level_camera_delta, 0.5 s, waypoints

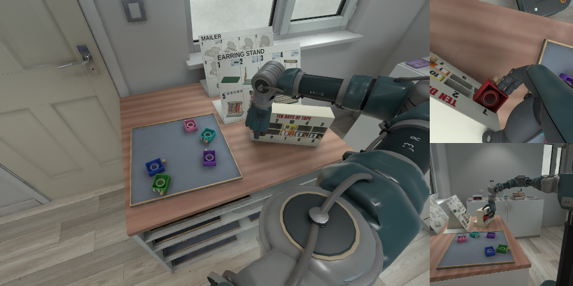R 165 466 533, 10 67 73, -10 74 -67, 68, tips 15 4 124, 23 87 125, 6 87 125, -10 40 66, -22 39 59. Base. Head -50 48. Camera 1421, 0 74 67, 100 0 0

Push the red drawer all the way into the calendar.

R503503506509500499479t500528497i501495500m500495500r500500499l500500500 B500500500
